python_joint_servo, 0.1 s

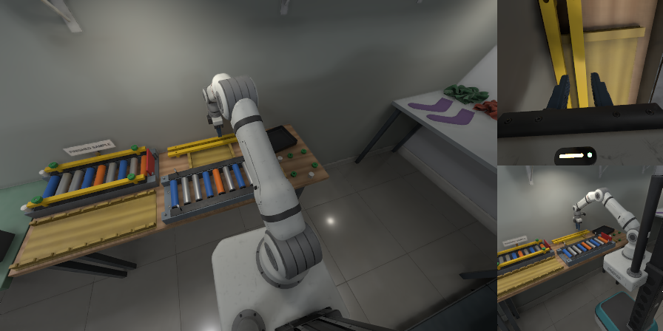R joints -8 53 69 0 58 95, 731 89 109, 0 0 -100, -100 -4 0, 31. Torso joints 522. Base. Camera -4 129 740, 59 -17 -79, -28 -96 0
arm.servo_j([-0.132, 0.928, 1.199, -0.002, 1.017, 1.661])
arm.gripper.move(0.031)
torso.move(0.522)
base.move(0.000, 0.000, 0.000)

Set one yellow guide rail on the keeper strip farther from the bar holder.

arm.servo_j([-0.135, 0.930, 1.198, -0.002, 1.014, 1.665])
base.move(0.000, 0.000, 0.001)
